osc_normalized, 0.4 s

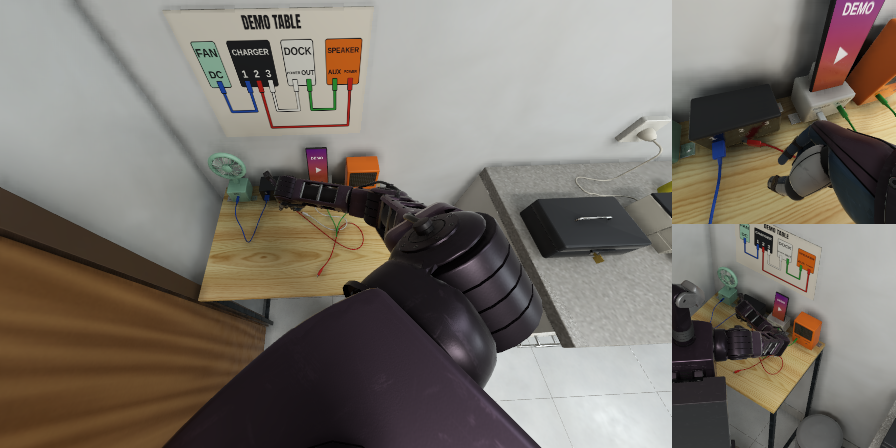R 548 -214 907, 37 45 -81, 10 -89 -44, 9, tips 12 24 105, 13 55 106, 5 37 62, -8 34 56, -18 33 50. Base. Head -42 60. Camera 100 -47 1560, 37 -33 -87, -67 -74 0

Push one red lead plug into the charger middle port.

[0.081, -0.119, -0.124, -0.553, -0.024, -0.050, 0.78, 0.000, 0.000, 0.000, 0.000, 0.000, 0.000, 0.000, 0.000, 0.000, 0.000, 0.000, 0.000, 0.000, 0.000, 0.000, 0.000, 0.000, 0.000, 0.000, 0.000]
